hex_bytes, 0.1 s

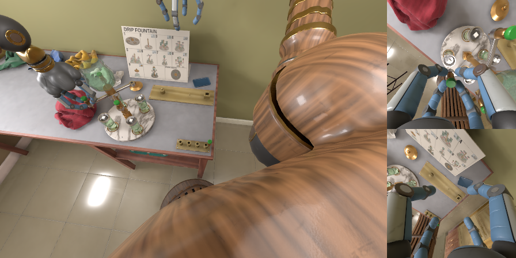R -55 342 740, 0 100 -1, 98 0 -19, 108, tips 0 -64 178, 64 0 179, 0 64 178, -64 0 179. L -466 499 402, 5 100 4, 12 -5 99, 31, tips 0 25 178, 25 0 178, 0 -25 178, -25 -1 178. Base. Camera 1609, 0 89 46, 100 0 0

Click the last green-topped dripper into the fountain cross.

80080080080080080071F8008008008008008008008008008008008007FE7FE7F8800800800D1E8008008007ED800801800800800800800800800800800
